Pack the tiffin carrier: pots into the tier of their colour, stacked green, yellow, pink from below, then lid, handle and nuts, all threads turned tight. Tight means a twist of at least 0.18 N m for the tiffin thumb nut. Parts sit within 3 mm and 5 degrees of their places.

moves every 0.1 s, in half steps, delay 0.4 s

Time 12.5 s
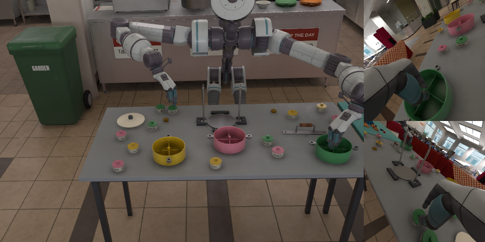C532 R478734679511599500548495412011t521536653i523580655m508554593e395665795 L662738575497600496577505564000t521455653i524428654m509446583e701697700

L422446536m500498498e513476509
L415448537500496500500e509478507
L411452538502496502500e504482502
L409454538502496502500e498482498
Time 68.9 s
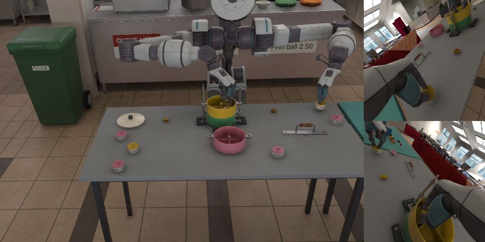C532 R551721658503600497564496423004t522540653i524572654m509556578e421671713 L676733673498600495553505585001t521458653i525429655m509445579e738681800

R496458496t500499500i499505500m500499510 L398470491500504500500
R491450489e497476508 L396470491500506500500e498504449
R477456469m500500504e494480513 L396470491500506502500
R459468449m500500503e490494517 L394470490502506500500e482500389
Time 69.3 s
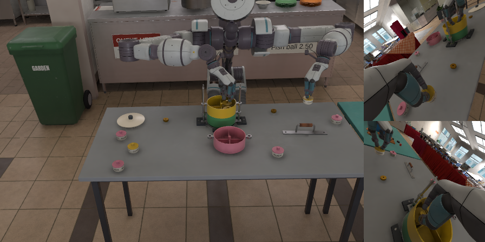C532 R550719657503600497564496423008t521536653i524576654m509555580e421671713 L657724671498600495555505583001t521458653i525429655m509445579e739682788

R443486429500498500500e486508517 L395472486502506500500e474490386
R433494418m499500503e486512517 L397466489500504500500
R427506417m499500503e484518514 L398468493500504500500
R420506421498498500500e484516518 L398464493500506502500
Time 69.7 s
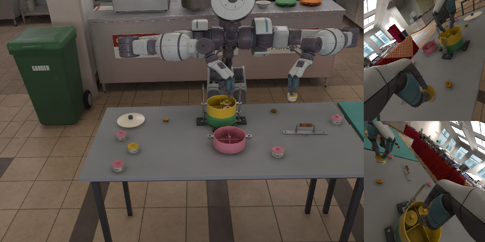C532 R547710653503600497564496423011t521536653i523580654m509554588e421666714 L634718669497600496558505581001t521458653i525429655m509445579e737682768

R413516432e481520522 L400464493500506502500
R406522443e477520530 L400460493
R400526455500498500500 L398462493500504500500
R398522460 L396464492500506500500
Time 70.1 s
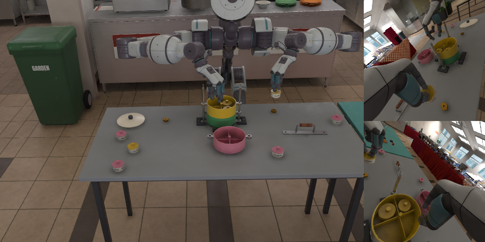C532 R532709635503600497565496424010t521536653i523580654m508554592e418669718 L612710666498600496561504579001t521458653i525429655m509445579e731680743

R398522460 L396470491t502491497i501508497m500499499e424472405
R398518458498500500500 L397476489498502502500e419470413
R398518458498498500500e488512521 L397484489e413472416
R396518458e491510513 L395490488e408478423
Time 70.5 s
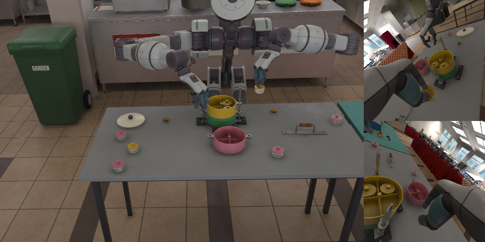C532 R512713623503600498566496425010t521536653i523580654m508554593e413673723 L590702664497600497564504577001t521458653i525429655m509445579e718675720

R398516456500498502500e495510508 L393494486e405480427
R398518456e500512500 L395502484e407482433
R398516456e503510494 L401508485
R398516456500498500500e505510491 L409514486
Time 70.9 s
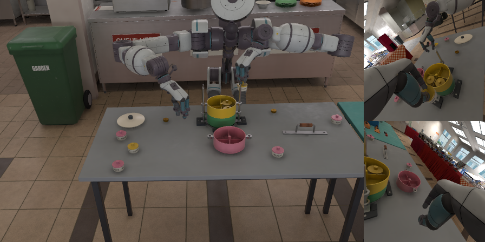C532 R490717614504600497567495426010t521536653i523580654m508554593e409677729 L567698662497600496565505576001t522458652i525429654m509444578e701669700

R400518457e508510487 L429526490
R400522457e512510479 L451532492
R404524457e515512475 L474530495
R410528462498498502500e517512472 L492524499
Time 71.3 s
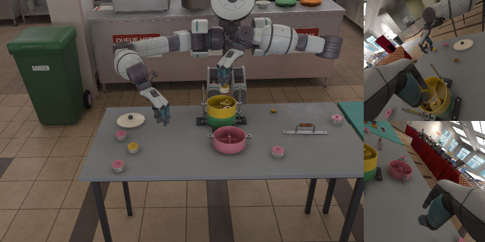C532 R467721604504600497568495427010t521536653i523580654m508554593e409680729 L545698658497600496565505576001t522458652i525429654m509444578e680665685

R425536470e517516472 L500516500
R444534476500500502500e515510477
R467534486
R485526494
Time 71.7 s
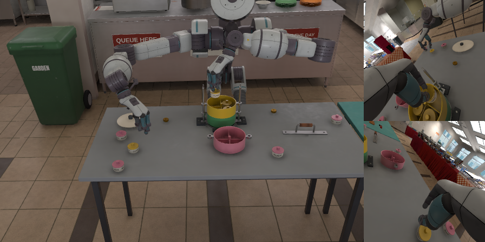C532 R446726595505600497569495428010t521536653i523580654m508554593e412682725 L535705657497600496565505576001t522458652i525429654m509444578e669666679

R496512498
L502500502
hold
L500500500
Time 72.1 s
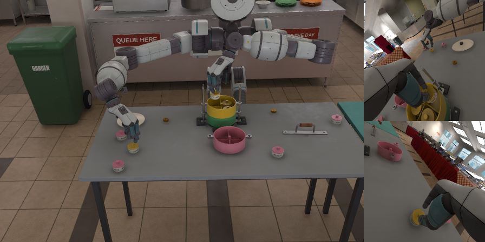C532 R435733590504600497569495428010t521536653i523580654m508554593e415685720 L535706657497600496565505576001t522458652i525429654m509444578e669668678

R500502498t500501500 L500502500
R500512498t500505500i500497500 L500516500
R502524498 L500532500
R502524500t500504500i500497500 L500548498
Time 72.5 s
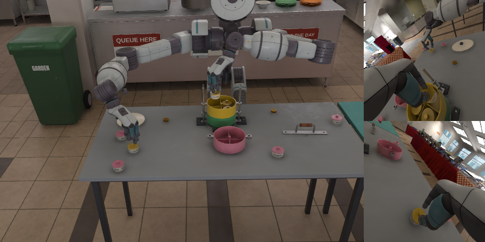C532 R435734590504600497569495428010t521536653i523580654m508554593e415686720 L535706657497600496565506576001t522458652i525429654m509444578e669668679

R500516500t500504500i500497500 L500554498
Rt500504500i501497500 L500550500
Rt500504500i501496500 L500540502e502516500
Rt499501500i500496500 L500528500e502510500
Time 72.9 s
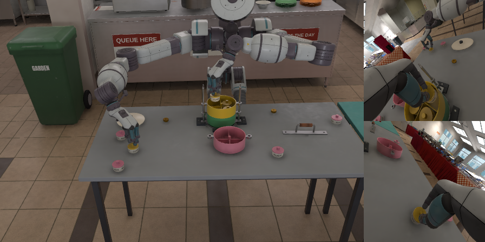C532 R435737590504600497569495428005t522540653i523578655m508554593e415687719 L535711657497600496565506576001t522458652i525429654m509444578e669670678

Rt500502499i500499499 L500514498
Rt500506498i500496498m500500497 L500506500
R500502500t501510497i501492497m501499496
hold
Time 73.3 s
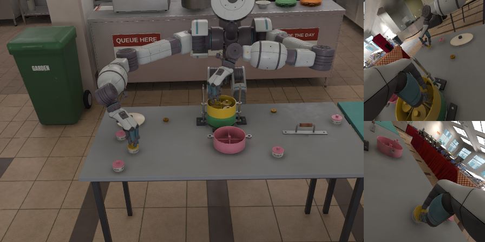C532 R435738590504600497569495428001t522543653i524575655m508554593e415688720 L535721657497600496565505576001t522458652i525429654m509444578e670676678

Ri501491498m500500496
Rm500500496
Rm500500496
Rm500500496
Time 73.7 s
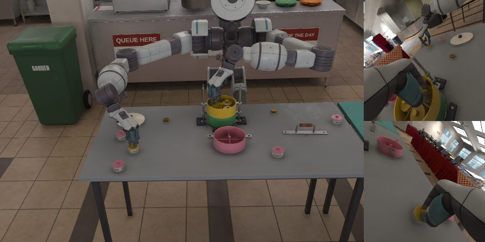C532 R435739590504600497569495428000t521545653i524574654m509553590e415688720 L535722657497600496565505576001t522458652i525429654m509444578e670678678

hold
R500500500m500500496 Lt501493498i500506498
R502488500 L500498500t500498499i500502499
R508474503 L500496500t500501500i501500500
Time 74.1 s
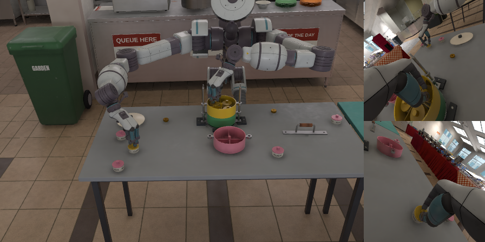C532 R435739590504600497569495428000t521545653i524574655m509553585e415688720 L535722657497600496565505576001t522458652i525429654m509444578e670678678

R525460511m500501498 Li500499500
R546450519 L502496500t500501500
R569446530e483474526 Li499499500
R585450536500502500500m500501499e483472528 L500494500t501503500i500497500
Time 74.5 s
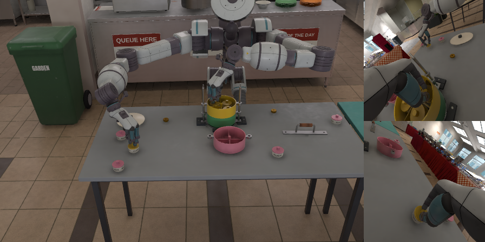C532 R436737590504600497569495428000t521544653i524574655m509554581e415688720 L535722657497600496565505576002t522459652i524428654m509444578e670677678

R594458539500504500500e483478530 L500486500t500506500i499492500m500502503
R596464541500504500500e485484527 L500474500m500501505
R598468541500504498500e490486517 L502460498502502498500i499495500m500501510
R598464539500506498500e495484509 L505448492
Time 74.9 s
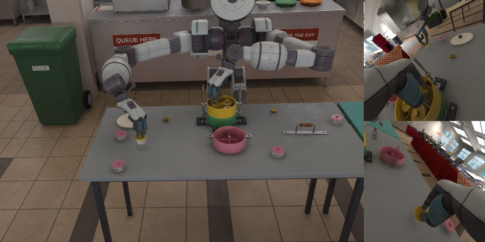C532 R447727595503600497569495428000t521544653i524574655m509555579e413684723 L536721657497600496565505576004t522460652i524427655m509444578e670677678

R600466539500506498500e497486506 L518452480502502498500t500500501i500499500m500500504
R600466539500508498500e500482502 L532458461m500500503
R601466535500508498500e505480494 L549470439500504500500m500500503
R603466534502506500500e512476483 L561480424500506500500
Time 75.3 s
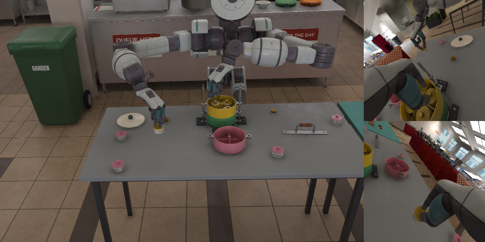C532 R468719604503600496566495425000t521544653i524574655m509555579e409679729 L536714656497600496566505575013t522466652i523419655m509446586e670674678

R603464534502506500500 L569488421502506498500m500500503
R599464535500506498500 L573494422502506498500
R594468545500506498500 L575502426502504498500
R591470554e514474485 L578508428502504498500e542516525
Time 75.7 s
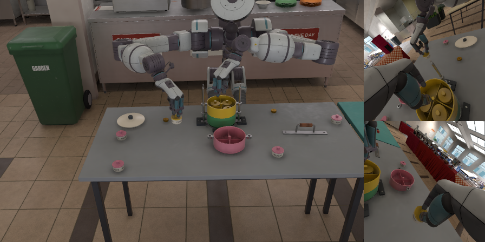C532 R490712612503600496562495421000t521544653i524574655m509555579e410675729 L544706647498600497568504574013t522466653i523418655m509446590e675670681

R585472566500502500500e511472489 L578512430500506498500e536516522
R583476572e509476491 L578514430500506498500e530514519
R577484569 L574520434
R568494562 L565528439500502498500
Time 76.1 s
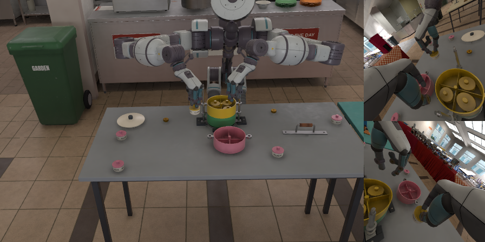C532 R511705622503600496558495419000t521544653i524574655m509555579e413671724 L560705630499600499570501571013t522466653i523418655m509446593e684673686

R553510550502500498500 L549538453
R536522534 L532540469500502500500
R518526518 L516536486500502500500
R507524509 L505526494
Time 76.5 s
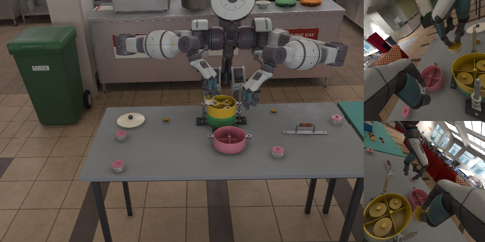C532 R528700637502600496557495418000t521544653i524574655m509555579e415666722 L577709615500600500573500568013t522466653i523418655m509446593e690677690

R500514502
L498502500
L500500500
hold
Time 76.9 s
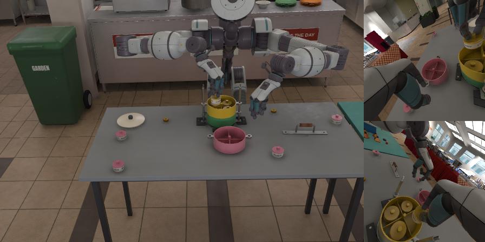C532 R535705643503600496557496418000t521544653i524574655m509555579e417666720 L583717610500600501574499567013t522466653i523418655m509446593e693682692

hold
hold
R500514498e500500500
R500532496e502504498
R500548498 Le500494500
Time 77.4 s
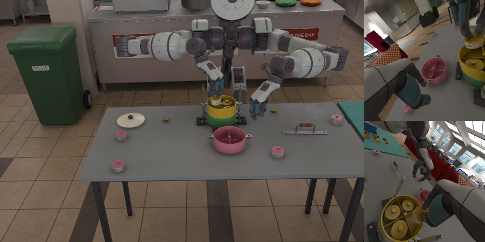C532 R535706643503600497557495418000t521544653i524574655m509555579e416667720 L583718609500600500574500567013t522466653i523418655m509446593e693683692

R500556500
R500550500
R500540500t502508497
R500524500
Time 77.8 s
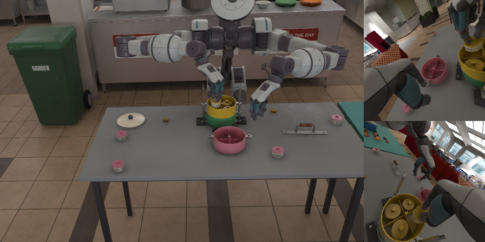C532 R535711643503600497557496418000t521544653i524574655m509555579e416667720 L583718610500600500574500567013t522466653i523418655m509446593e693683692

R500516500
hold
hold
hold
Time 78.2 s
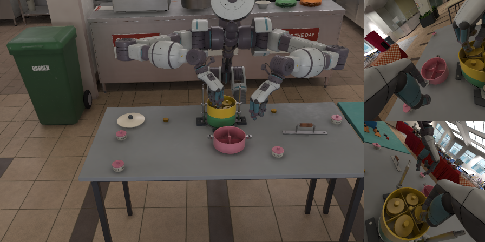C532 R535721643503600497557496418000t522544653i524574655m509555579e416672720 L583718609500600500574500567013t522466653i523418655m509446593e693682692

R500498500t501507499i501494498 L498488500
R500496500t500502499i500498499 L496476500
Rt500500499i500501500 L488470497
R500496500t500499500 L481474494
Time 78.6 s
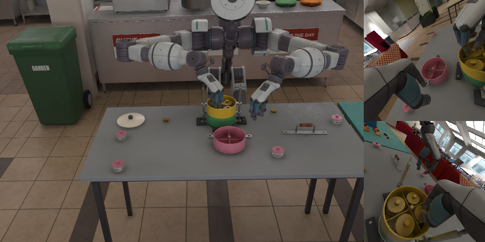C532 R535722643503600497557495418000t522544652i524573655m509555579e416673720 L583718609500600500574500567013t522466653i523418655m509446593e693682692

Ri500501500 L465486488
R500496500t500499500i500501500 L452502483498500502500
R500486500t500497500i499503500 L432518476e453502469
R500470500t500495500i499504500m500499503 L421526471496500502500e442504463
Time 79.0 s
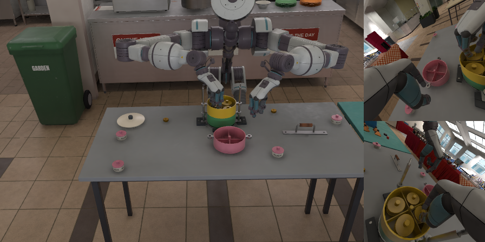C532 R535721643503600497557495418002t522543652i524575655m509555579e416673720 L581713609500600500574500567013t522466653i523418655m509446593e692680691

R498448498m500500505 L415528468496500504500e438510463
R495432493t500497500i500502500m500497507e504468500 L419530471e439514467
R492432485i500501500m500499508 L432530476498500504500e445514472
R483442474t500498500m500501505 L448528482
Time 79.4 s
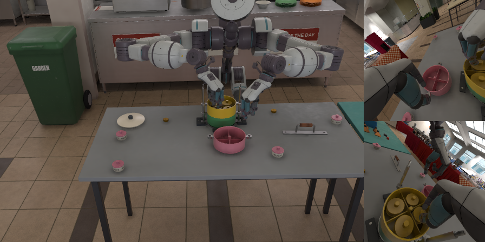C532 R535719643503600497557495418005t521541653i524577655m509555579e416672720 L569715604499600499574501567013t522466653i523418655m509446593e684680685

R463464468500498500500m500501505 L465538486496500502500
R440482463 L477546491
R418498461500498500500m500500503 L488540497
R403508463500496500500m500501502e471518541 L496526500
